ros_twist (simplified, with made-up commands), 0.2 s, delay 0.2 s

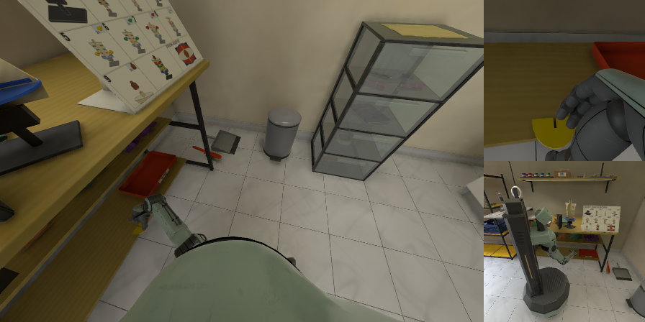R 518 479 145, -36 28 -89, 78 62 -12, 45, tips 20 22 149, 31 88 150, 8 85 150, -13 49 79. Base. Head -10 49. Camera 107 -13 1049, 64 -11 -76, -17 -99 0

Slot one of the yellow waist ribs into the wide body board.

twist: {linear: {x: -0.014, y: -0.028, z: -0.002}, angular: {x: 0.15, y: 0.48, z: -0.53}}
gripper: {position: 0.023}
thumb: {thumb_x: 0.000, thumb_y: 0.006, thumb_z: 0.000}
index: {index_x: 0.000, index_y: 0.000, index_z: 0.000}
middle: {middle_x: 0.000, middle_y: -0.012, middle_z: 0.000}
ring: {ring_x: 0.000, ring_y: 0.000, ring_z: 0.000}
cmd_vel: {linear: {x: 0.000, y: 0.000}, angular: {z: 0.00}}
head: {pan: 0.00, tilt: 0.00}
